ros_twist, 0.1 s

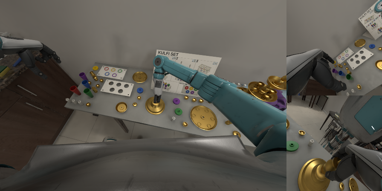R 409 -108 123, 0 0 -100, -97 25 0, 38, tips 17 21 124, 24 74 125, 6 73 125. L 411 350 394, 0 0 -100, -98 20 0, 50, tips 15 -2 125, 15 -91 126, 6 -43 74. Base. Head -3 59. Camera 99 -4 662, 52 -2 -85, -5 -100 0

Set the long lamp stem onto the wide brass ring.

right_twist: {linear: {x: 0.001, y: 0.001, z: -0.030}, angular: {x: 0.00, y: 0.00, z: 0.00}}
right_gripper: {position: 0.023}
right_thumb: {thumb_x: 0.000, thumb_y: 0.000, thumb_z: 0.000}
right_index: {index_x: 0.000, index_y: 0.000, index_z: 0.000}
right_middle: {middle_x: 0.000, middle_y: 0.000, middle_z: 0.000}
left_twist: {linear: {x: 0.000, y: 0.000, z: 0.000}, angular: {x: 0.00, y: 0.00, z: 0.00}}
left_gripper: {position: 0.050}
left_thumb: {thumb_x: 0.000, thumb_y: 0.000, thumb_z: 0.000}
left_index: {index_x: 0.000, index_y: 0.000, index_z: 0.000}
left_middle: {middle_x: 0.000, middle_y: 0.000, middle_z: 0.000}
cmd_vel: {linear: {x: 0.000, y: 0.000}, angular: {z: 0.00}}
head: {pan: 0.00, tilt: 0.00}
